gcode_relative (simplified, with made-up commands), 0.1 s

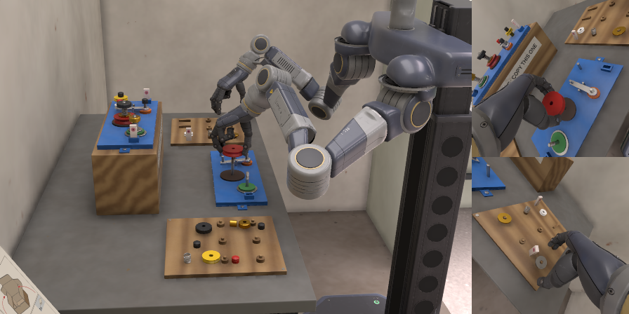R 432 -426 46, 0 0 -100, 94 34 0, 76, tips 15 1 124, 24 92 126, 7 93 126, -10 40 66, -22 39 59. L 459 14 83, 0 0 -100, -87 50 0, 51, tips 15 -13 124, 24 -79 126, 7 -79 126, -10 -43 56, -22 -42 51. Base. Camera 587 1461 693, -9 -91 -40, -100 9 2

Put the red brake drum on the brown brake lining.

T1 G91 G1 X-0.5 Y0.1 Z-0.1
T2 G91 G1 X0.3 Y0.8 Z0.1 A0.0 B0.0 C0.0 S35.8
